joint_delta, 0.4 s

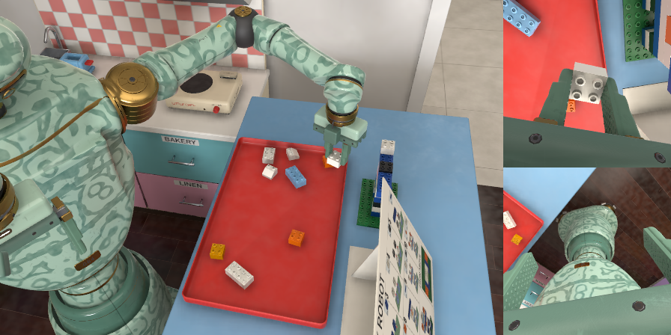R joints 143 23 -93 93 -94 126 -152, 404 -78 473, 0 0 -100, 0 -100 0, 110. L joints 72 97 -69 98 -118 101 71, 361 578 181, 0 -1 -100, 98 19 0, 30. Torso joints 285. Base. Camera 828 -48 964, -54 42 -73, 66 75 -6

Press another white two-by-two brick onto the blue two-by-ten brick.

L547321572277335657536470 B500500500
